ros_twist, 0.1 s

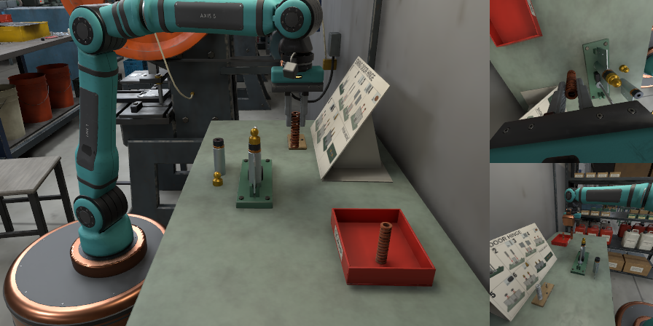R 689 -264 209, 0 0 -100, -100 2 0, 20. Camera 609 -1116 498, -4 91 -42, 100 4 -2

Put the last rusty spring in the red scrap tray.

twist: {linear: {x: 0.143, y: -0.183, z: -0.068}, angular: {x: 0.00, y: 0.00, z: 0.00}}
gripper: {position: 0.000}
